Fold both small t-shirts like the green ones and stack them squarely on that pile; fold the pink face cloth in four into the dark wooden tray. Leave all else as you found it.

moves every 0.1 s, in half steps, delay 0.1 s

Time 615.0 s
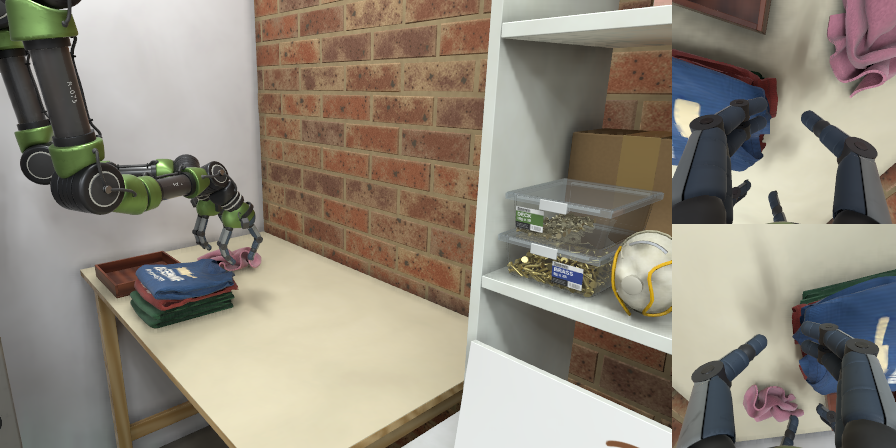C516 R433615574500600500412500452037t500472646i512527647m488527647e376549490 L407615607500600500566500575038t500528645i512473647m488473647e313549570

R497430503 L497432503
R496438505 L499438502
R496446505 L497448501
R497464503 L497464501
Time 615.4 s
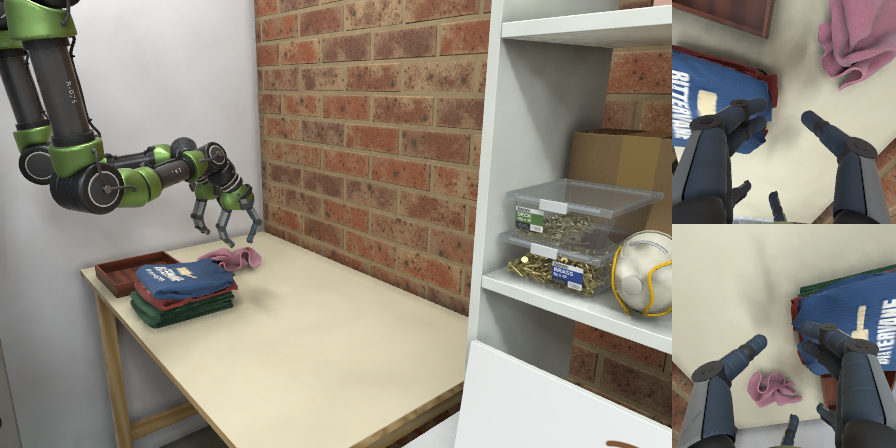C516 R433602575500600500412500452037t500472646i512527647m488527647e376549490 L407602608500600500566500575038t500528645i512473647m488473647e312549570

L498480499
hold
hold
R499498497
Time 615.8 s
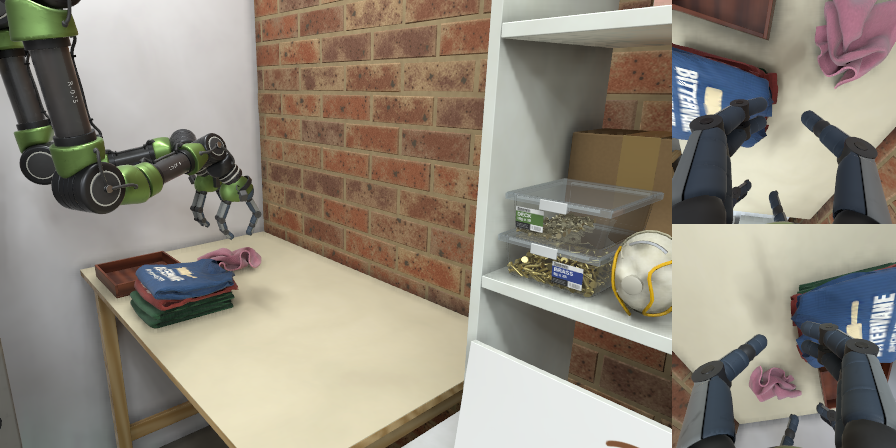C516 R433597576500600500412500452037t500472646i512527647m488527647e376549491 L407597608500600500566500575038t500528645i512473647m488473647e313549570

hold
R493496508t500505500i500495500m500495500 L490496509500498500500t500495500i500505500m500505500
R480492527500502500500 L475490527500494500500
R466486547500504500500t500505500i500495500m500495500 L457486546500490500500t500495500i500505500m500505500
R454480562500506500500t500502500i500498500m500498500 L446482561500488500500t500495500i500505500m500505500
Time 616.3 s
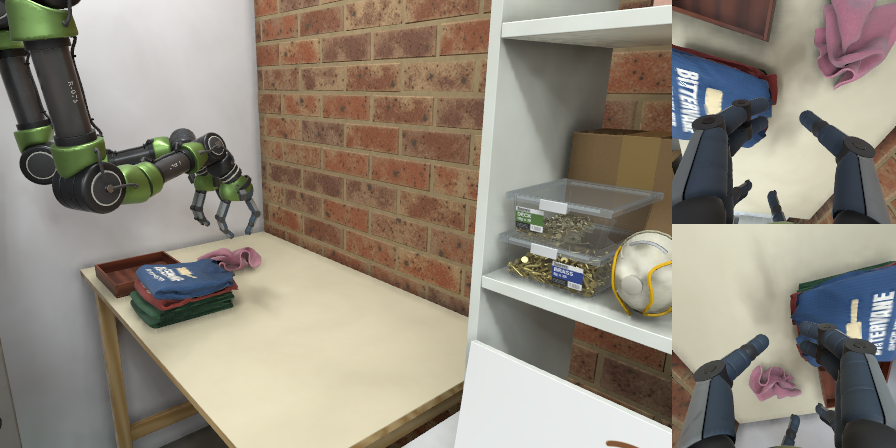C516 R432597577500600500412500453031t500476646i512524647m488524647e377549492 L406597609500600500565500576032t500525645i512476647m488476647e312549570

R445476575500506500500t500508497i500494498m500494498 L434478574500484500500t500492498i500506498m500506498
R438474586500508500500t500502500i500497500m500497500 L424474585500482500500t500498500i500502500m500502500
R432470597500508500500t500507498i500494499m500494499 L419470594500480500500t500493498i500506498m500506498
R426468603500510500500t500498501i500500501m500500501 L411468602500478500500t500502501i500499501m500499501
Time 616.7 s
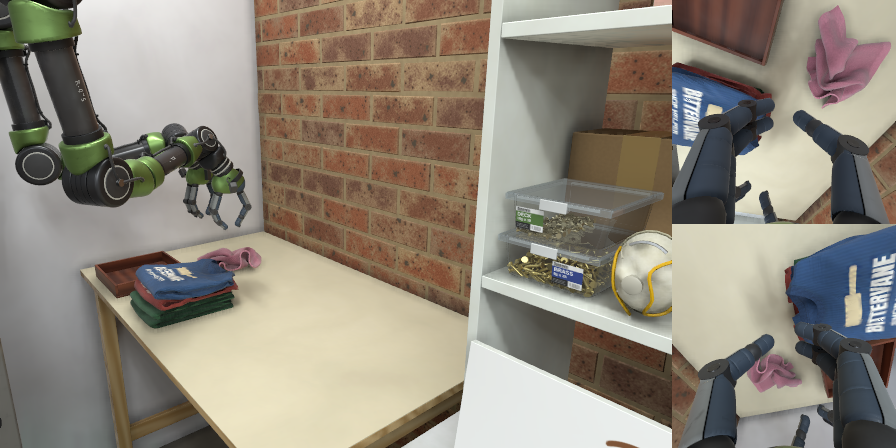C516 R424594588500600500410500456020t500481644i512519646m488519646e378547500 L396594621500600500559500581020t500518644i512482646m488482646e308549570

R425466606500510500500 L409468603502478501500
R425468605500508500500 L410468601501478503500
R430470598500508500500 L416470595502480501500
R436472587500508500500 L423472587502482501500
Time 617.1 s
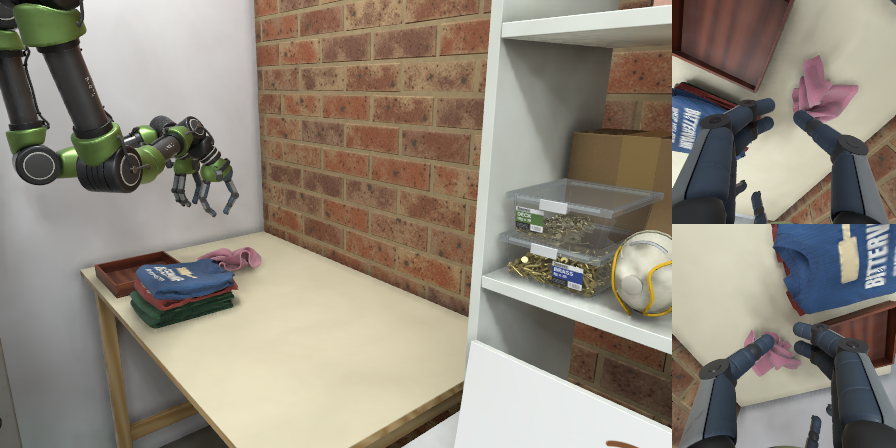C516 R412589606500600500408500461021t500480645i512518647m488518647e378543515 L382589637501600499549500587021t500520645i512482647m488481647e306549570

R444474577500508500500 L431476577502484501500
R452476567 L442478566501486503500
R463482548500504500500 L456482550499488502500
R477488528 L474488529
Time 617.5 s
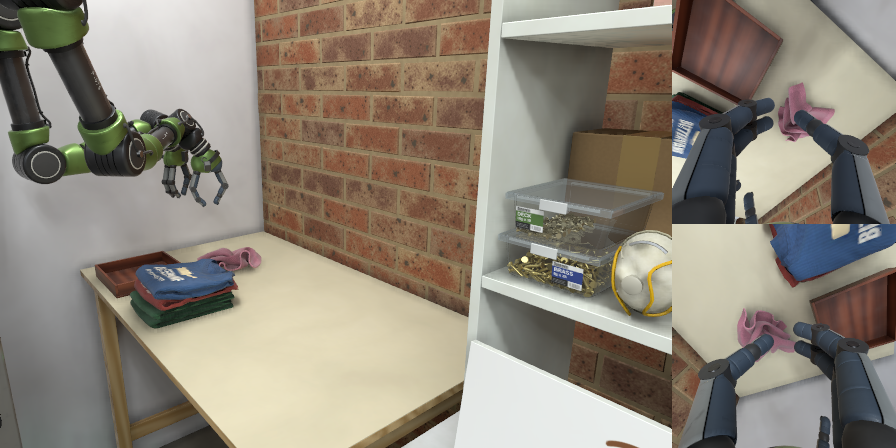C516 R403585620500600499407500464022t500480645i512519647m488518647e376537528 L370585651500600500540500592022t500520645i512481647m488481647e307549573

L488494510
L496498499502500501500
hold
L500498496
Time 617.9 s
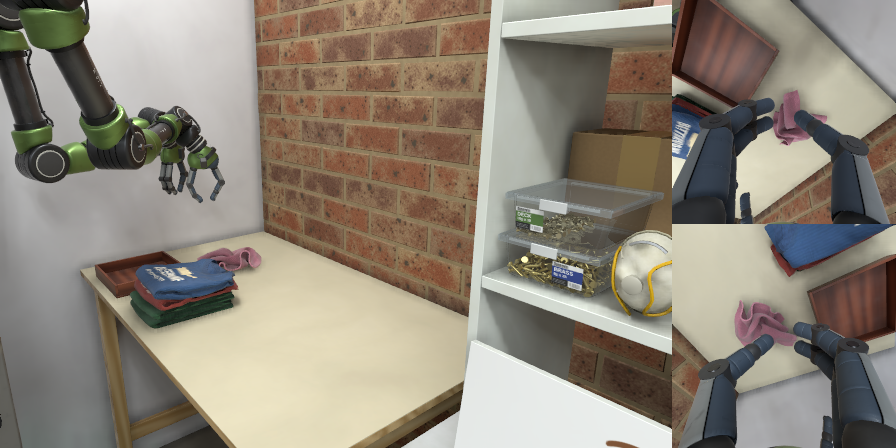C516 R400584624500600499406500465022t500480645i512519647m488518647e375535532 L367584655500600499537501593022t500520645i512481647m488481647e308549574

hold
hold
B502503496
B508511485
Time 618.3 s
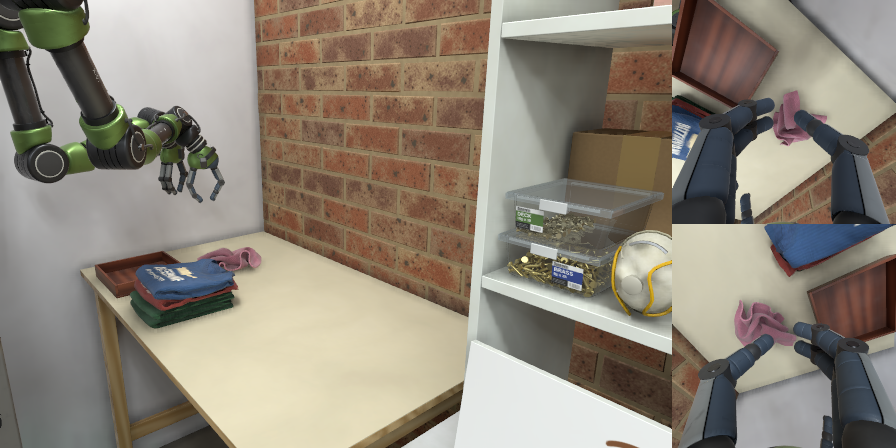C516 R400583624500600499406500465022t500480645i512519647m488518647e375535532 L367584655500600500538500593022t500520645i512481647m488481647e307549574

B517524469
B525535455
B531542446
L500506513 B534545441
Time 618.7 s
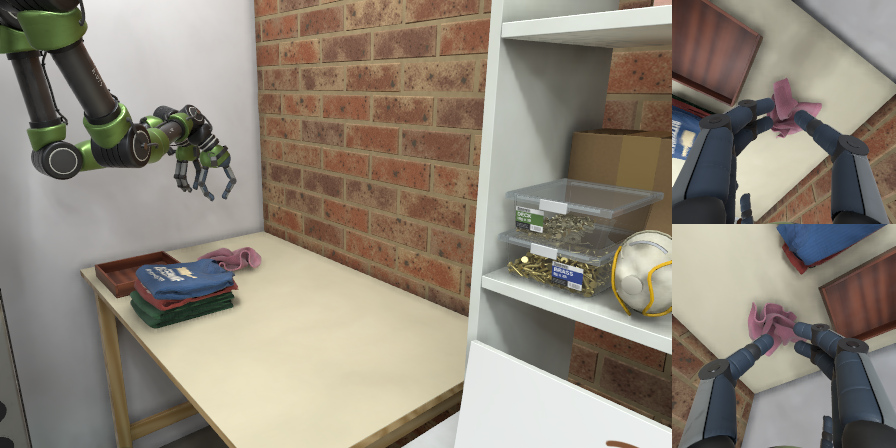C516 R410583627500600500403500476022t500480645i512519647m488518647e376534538 L381583662500600500547500588022t500520645i512481647m488481647e312549586

B533545442
B529540448
R499496487502500501500 B523531458
B514520472
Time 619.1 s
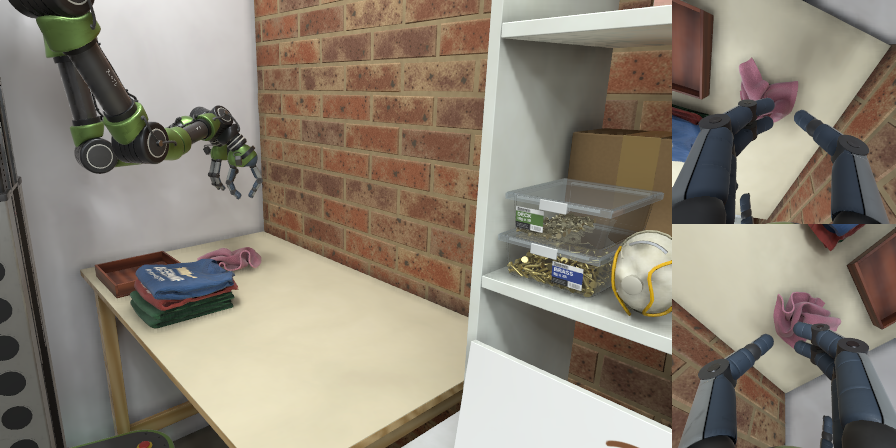C516 R427584636500600499400500490022t500480645i512519647m488518647e380535552 L404585675500600499560501580022t500520645i512481647m488481647e325549610

B505508489
hold
hold
hold
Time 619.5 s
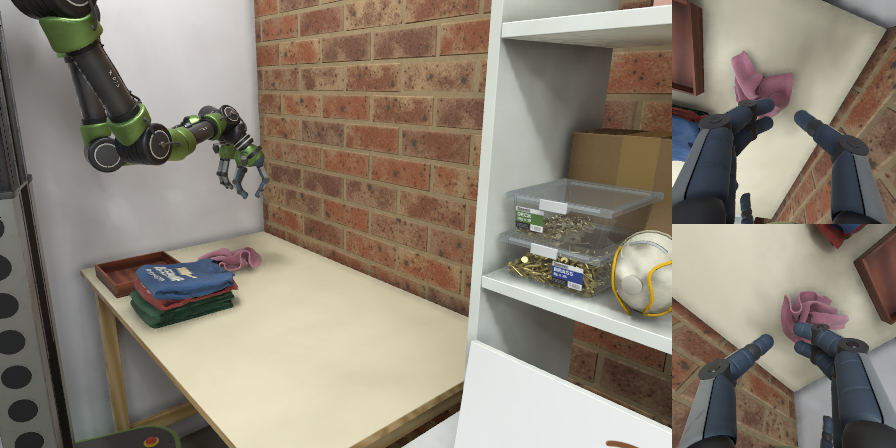C516 R432583635500600500400500495022t500480645i512519647m488518647e381535555 L411583675500600500564500577022t500520645i512481647m488481647e329549616

hold
hold
hold
R499498497
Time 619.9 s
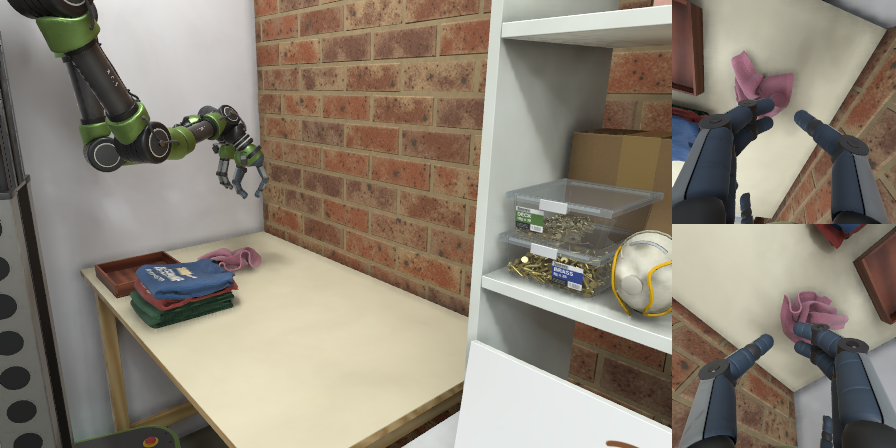C516 R432584636500600499400500495022t500480645i512519647m488518647e381535555 L411584676500600500564500577022t500520645i512481647m488481647e329549616

hold
hold
hold
hold
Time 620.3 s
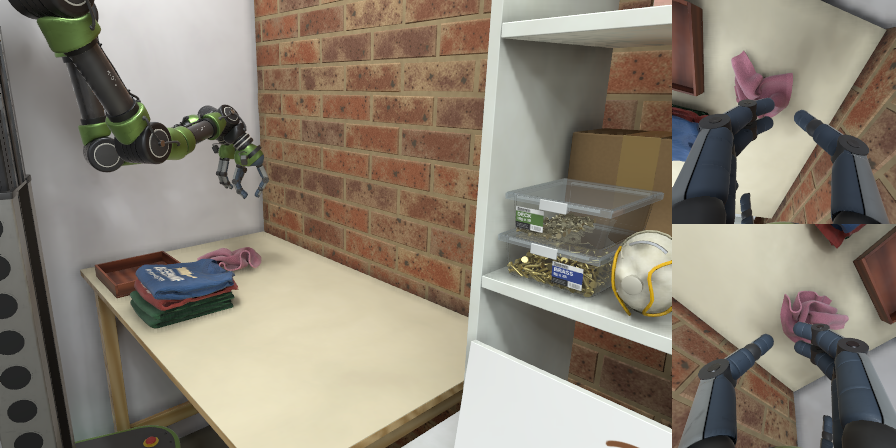C516 R432583636500600500400500495022t500480645i512519647m488518647e381535555 L410584676500600500564500577022t500520645i512481647m488481647e329549616

hold
hold
R499506497e500506500 L499504497e502506501
R498516495e500518500 L498516495e502518501
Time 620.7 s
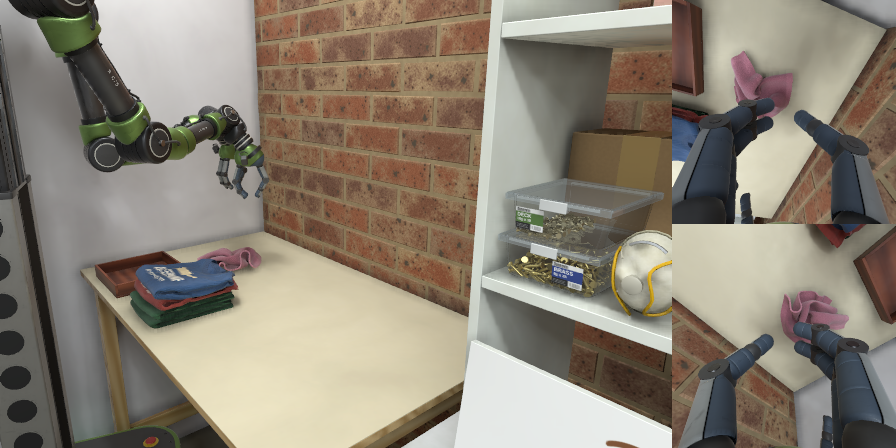C516 R432584636500600499400500495022t500480645i512519647m488518647e381535556 L411584676500600500564500577022t500520645i512481647m488481647e329549616

R498532495e502534501 L498532495e502534501
R499548497e502546501 L497548497e502546501
R499562497e502552501 L499562497e500554500
R499564497e502554501 L501564498e500556500
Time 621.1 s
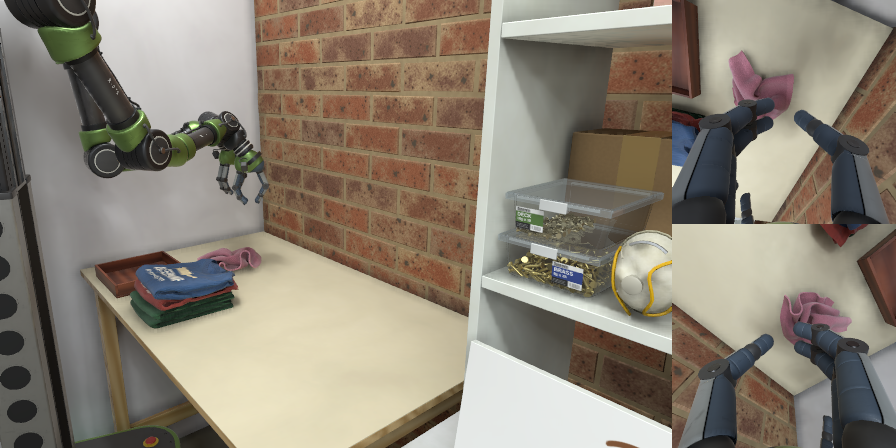C516 R432590636500600499400500495022t500480645i512519647m488518647e381539555 L410590676500600500564500577022t500520645i512481647m488481647e329553616

R499560497e502554501 L501560498e500556500
R499556497e502554501 L499554497e502554501
R499554497e502554501 L497552497e502554501
R499552497e501554503 L497552497e502554501
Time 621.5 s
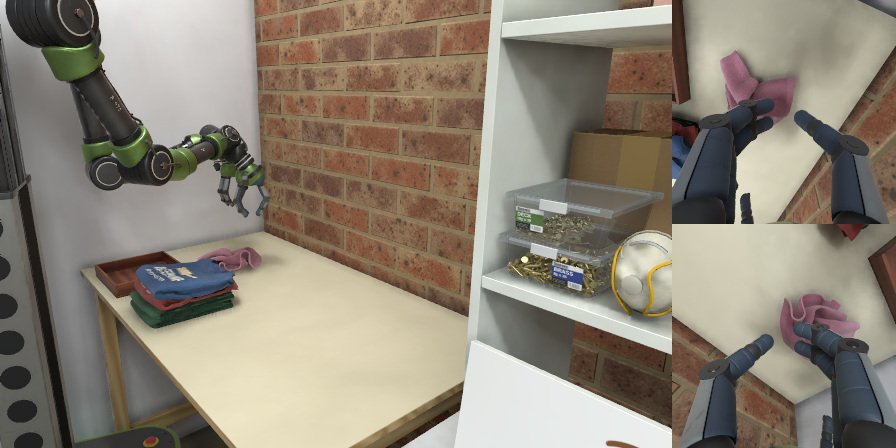C516 R432600636500600499400500495022t500480645i512519647m488518647e381548555 L411600676500600500564500577022t500520645i512481647m488481647e329562616

R499552497e501554503 L499552497e502554501
R499552497e501554503 L499552497e504554501
R499552497e502554501 L501552498e504554501
R499552497e502554501 L499552497e502554501
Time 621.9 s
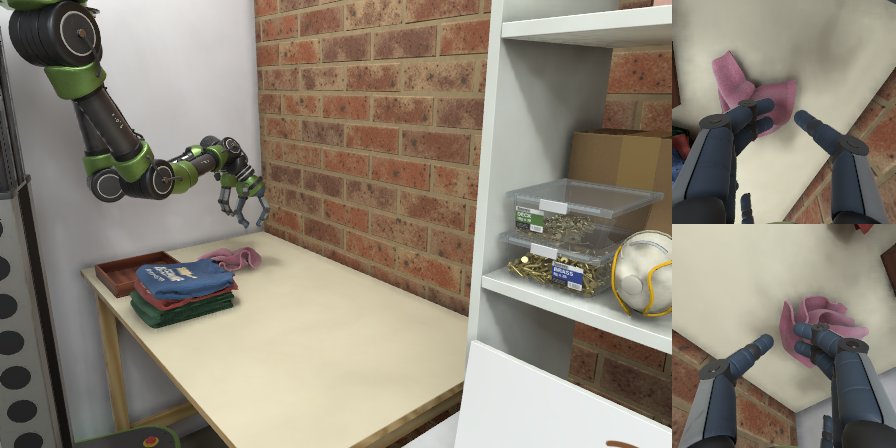C516 R432609636500600499400500495022t500480645i512519647m488518647e381557555 L410609676500600500564500577022t500520645i512481647m488481647e329571616

R499552497e502554501 L499550497e502554501
R499552497e502554501 L499550497e502554501
R499546497e502554501 L499544497e504554501
R499534497e501548503 L499534497e505548504
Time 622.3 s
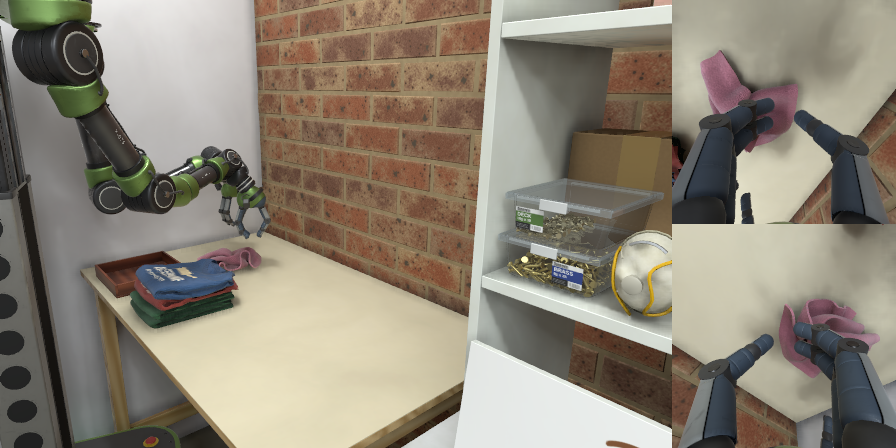C516 R432618636500600499400500495022t500480645i512519647m488518647e381566555 L410618676500600500564500577022t500520645i512481647m488481647e329580616

R499518497
hold
hold
hold
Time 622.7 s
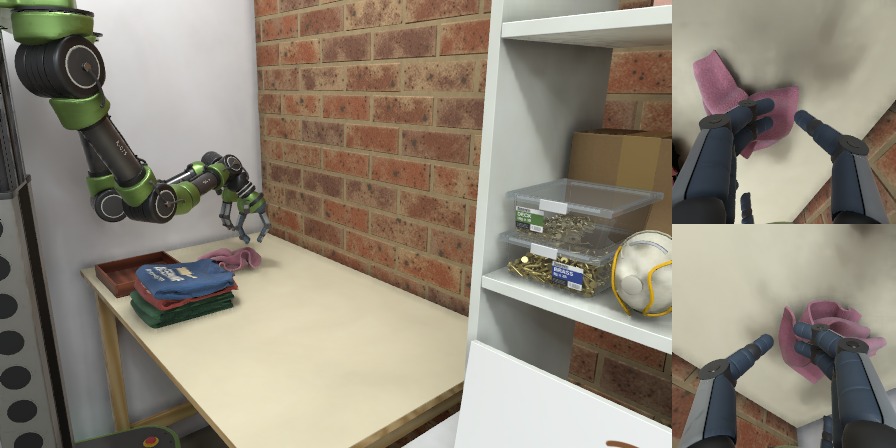C516 R432621636500600499400500495022t500480645i512519647m488518647e381572555 L411621676500600500564500577022t500520645i512481647m488481647e329586616

R501506503502500501500 L501508498500496500500
R505514508 L504516500498494499500
R507520515504500501500 L506522500497492497500
R508524518504500501500 L506526500497490497500
R508528520506498502500 L506530500497488497500
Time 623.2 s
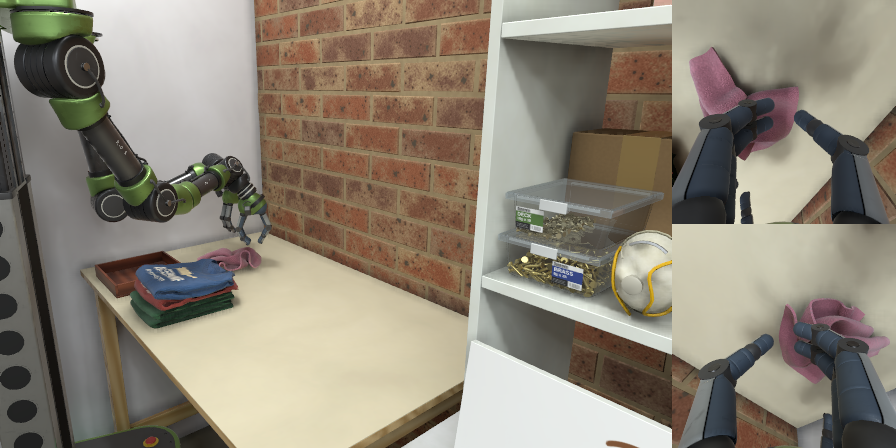C516 R433623637499600500400499495022t500480645i512519647m488518647e382571556 L411623676500600499562501579022t500520645i512481647m488481647e329586616

R508532518505498504500 L507536498497488497500
R506538517 L509538499497486497500
R503540514505500504500 L507542498497486497500
R498544512 L507544498497488497500
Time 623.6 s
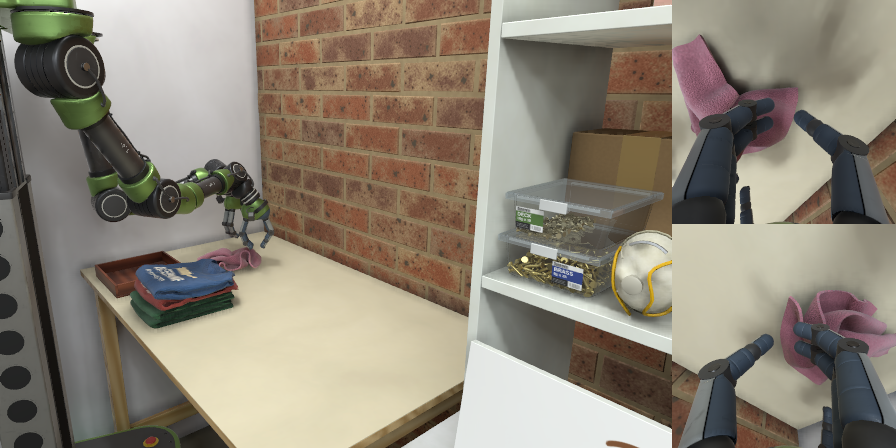C516 R434628641498600502400498494022t500480645i512519647m488518647e383569559 L412629676502600497556501583022t500520645i512481647m488481647e330586616

R495548507506500502500 L505544498497488497500
R494548504 L503542497496490499500
R495544502504500501500 L504540495498492499500
R495536496 L504534495
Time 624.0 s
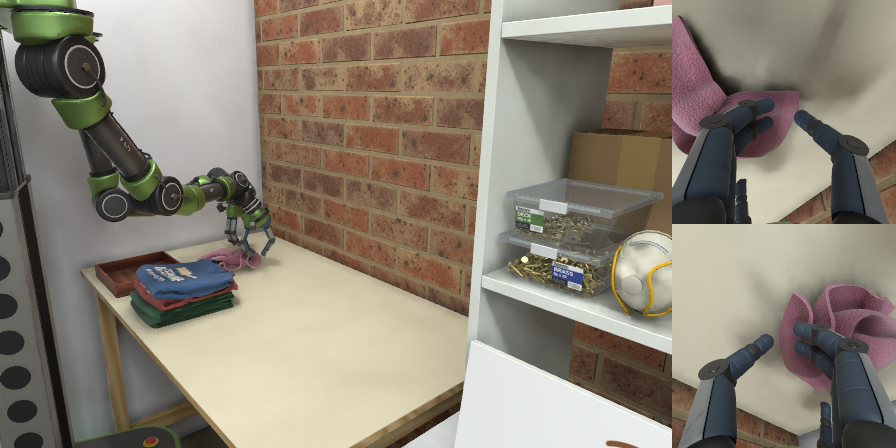C516 R434636643496600505400496494022t500480645i512519647m488518647e384568560 L414636676504600495550502586022t500520645i512481647m488481647e330586617

R495528492 L501528496
R494522483 L500522496
R493516478 L499516497
R494510481 L499510497
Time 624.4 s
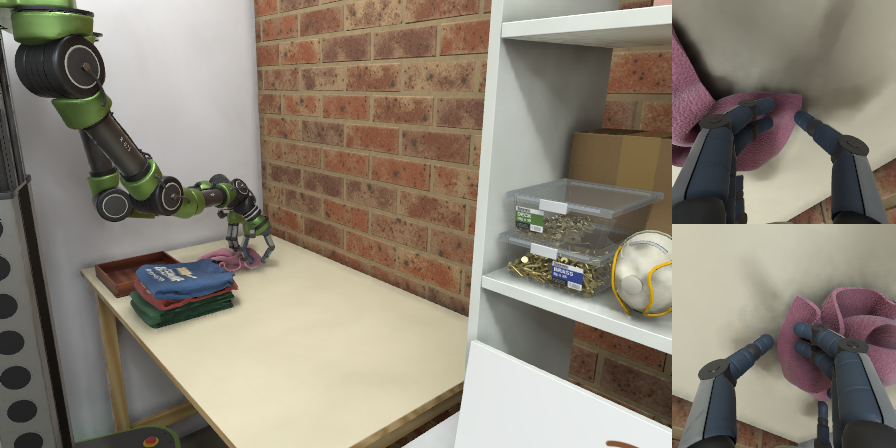C516 R433641642496600505400496494022t500480645i512519647m488518647e384568560 L414641676504600495549503587022t500520645i512481647m488481647e330586617

R497504486
Rm500501500 L499502497
hold
R499500497
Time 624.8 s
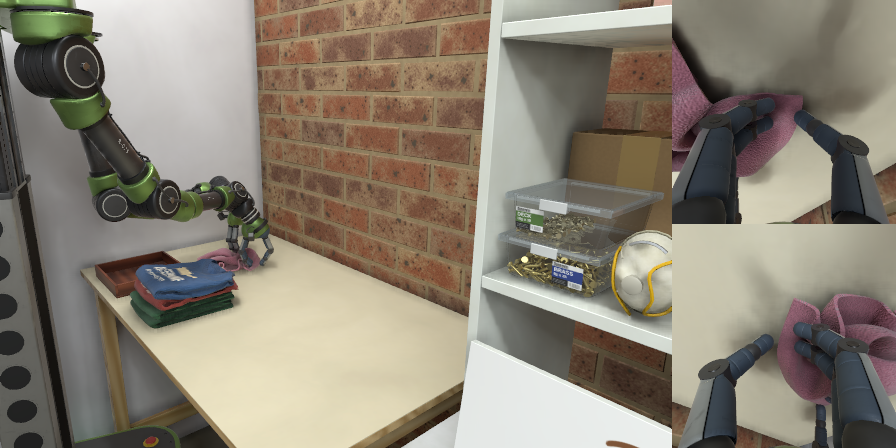C516 R433642640496600506400496494022t500480645i512519647m488519647e383570558 L414642676504600495549503587022t500520645i512482646m488481647e330586617

hold
R499500497 Li500499500
R499502497 L499502497
R499504497
L499504497
R498502499 Li500498501
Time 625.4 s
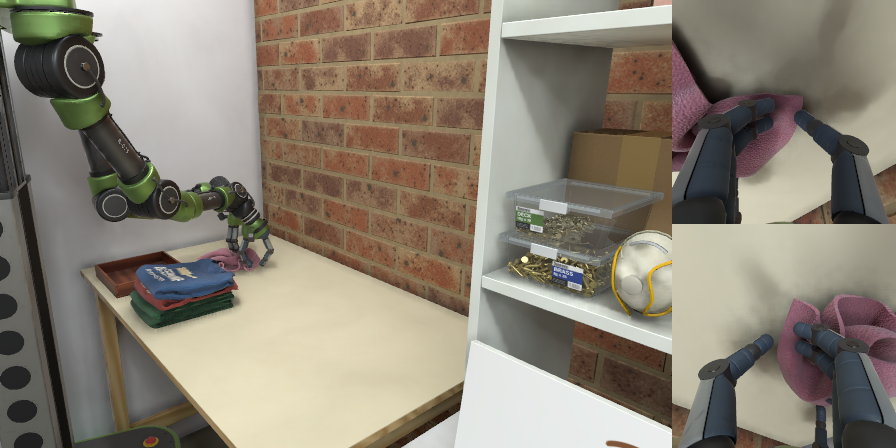C516 R433643640496600506400496494022t500480645i512519647m488519647e383570558 L414643676504600495549503587022t500520645i512482646m488481647e330586617

R498502499
R499504497i500501500
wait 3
R499502497499500502500t500504500i500497500m500495500 L499504497498498499500t500495500i500503501m500505500
R496502499500500504500 L498504495
R494502498500500506500t500504500i500497500 L496504494497500501500i500504500m500505500
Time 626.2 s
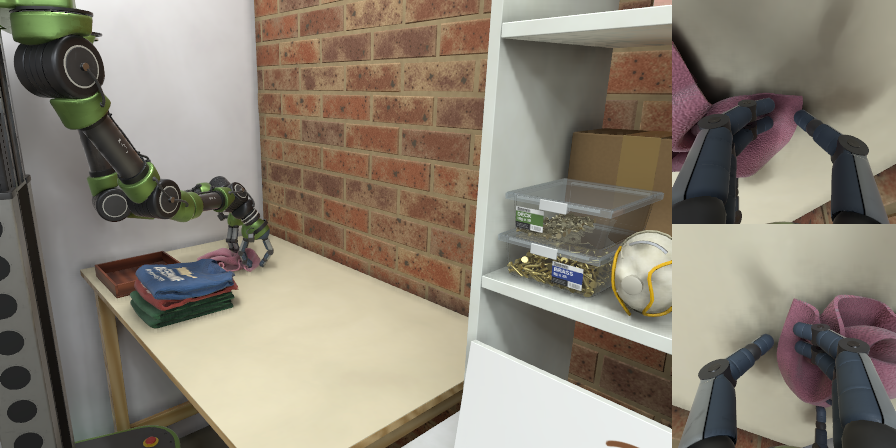C516 R432643640495600505400495494021t500480645i512518646m488519647e384570558 L414643676504600495548503587021t500519645i512482646m488482647e330586617

R494502498499500508500t500504500i500497501m500495500 L496504492497500503500t500495500i500505500m500506500
R494502498498500510500t500504500i500497501m500495500 L496504492495500502500t500495500m500506500
R494502498500500511500t500504500i500497501m500495500 L496502492495500502500t500495500i500504501m500506500
R492502497500500511500t500504500i500496500m500495500 L495504492495500502500t500495500i500504501m500506500
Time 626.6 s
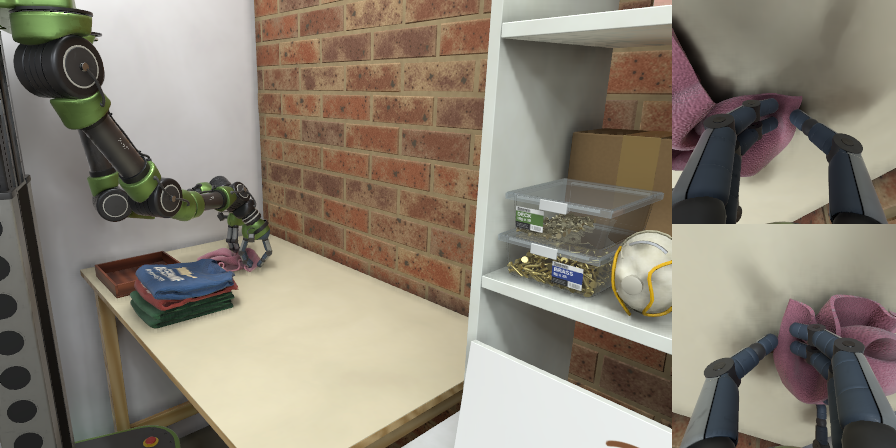C516 R432643640491599505401491494011t500485645i512514646m488513647e384569559 L414643675503600493548505588011t500514646i512486646m488487647e331586617

R492504497500500511500t500504500i500496500m500495500 L495504492t500499499i500505500m500507499
R492504497498500510500t500504500i500496500m500495500 L495504492i500506499m500507499
R495504496500500506500t500504501i500496501m500495500 L496504494497500501500t500500499i500506499m500507499
R497502497t500504500i500496500m500494499 Li500506500m500506500
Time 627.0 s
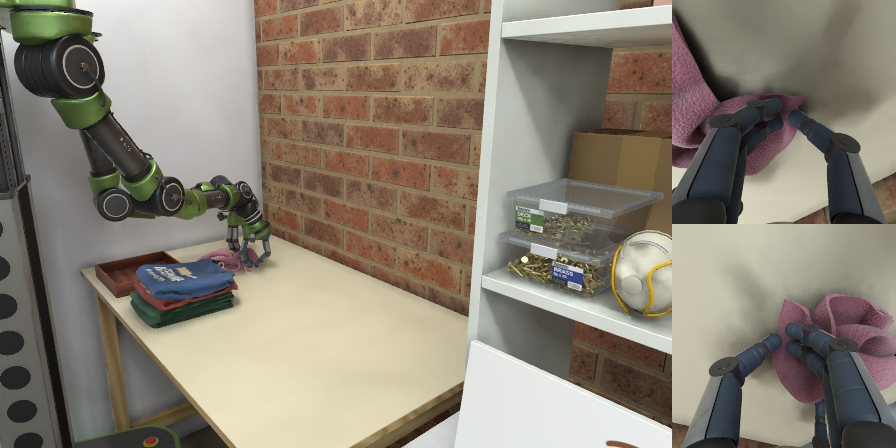C516 R431643640485599505401485494002t500489645i512509646m488508647e386568559 L414643674502600491548507587005t500514646i512489647m488494647e331586617

R497504497t500505500i500496500m500493499 Lt500499500
Rt500506500i500495500m500493499 Li500502499m500502499
Rt500501499i500495500m500497499 Lt500487495i500511495m500511495
Rt500501499i500495500 Lt500475487i500519490m500519489
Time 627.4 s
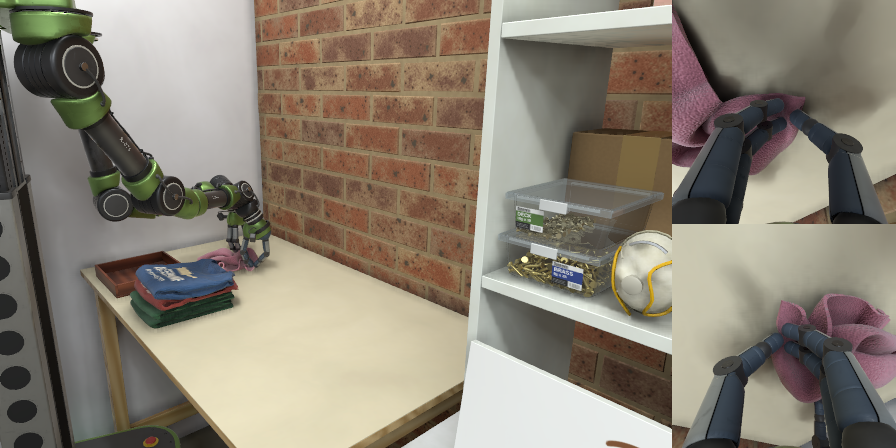C516 R430643640484599505401484494000t500491647i512506647m488507648e386568560 L413642674502599490548508587004t500515646i512491648m488497648e331586617

R497504497t500509496i500495498m500490496 Lt500468481i500525486m500525484
Rt500522489i500487492m500481491
Rt500531481i500479487m500473485 Lt500470482
Rt500531479i500478486m500473484
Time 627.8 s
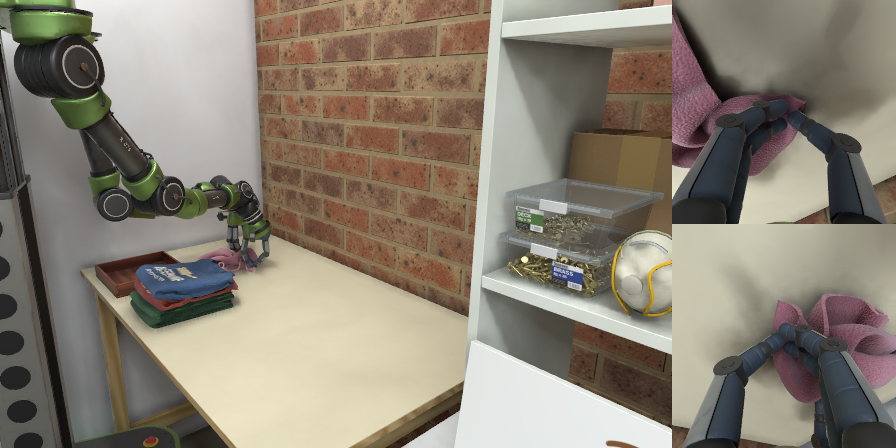C516 R430643640484599505401484494000t500494645i512502646m488505648e386568559 L413643674502599490548508587000t500512645i512495645m488497647e331586617

Rt500528481 Lm500525485
Ri500480488
hold
Rt500525483
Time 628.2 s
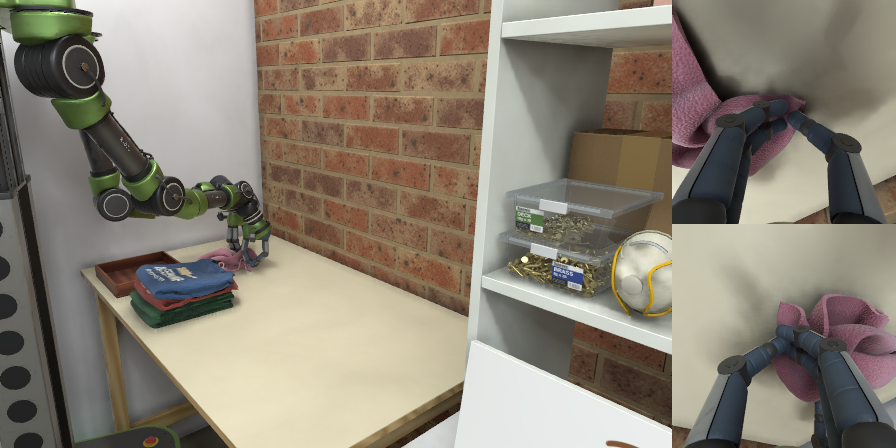C516 R430643640484599505401484494000t500499643i512500644m488503647e386568559 L413643674502599490548508587000t500512644i512495645m488497647e331586617

hold
Rt500521485i500483490m500479487
hold
R501498498 L497500497
R503484497499498497500 L497488497
R504470495500494494500 L497474497502502501500
